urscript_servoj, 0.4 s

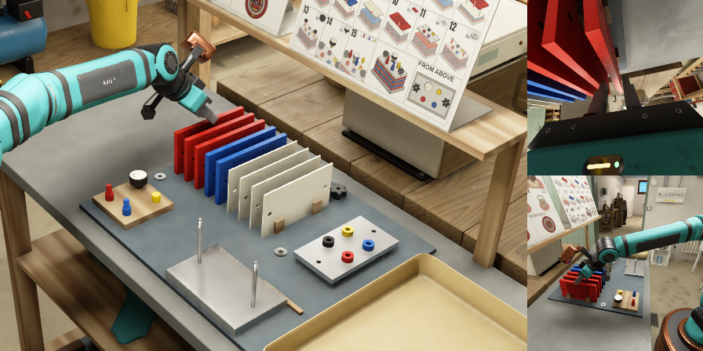R joints -17 5 97 -20 41 31, 824 177 138, 64 -4 -76, 6 100 0, 26. Base. Camera -331 -1087 1146, 60 56 -56, 71 -71 5
servoj([-0.2911, 0.0915, 1.7005, -0.3494, 0.7074, 0.5471])
rq_move(195)
set_base([0.000, 0.000, 0.0000])

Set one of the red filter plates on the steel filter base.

servoj([-0.2892, 0.0966, 1.7316, -0.3554, 0.6707, 0.5512])
set_base([0.000, 0.000, 0.0002])
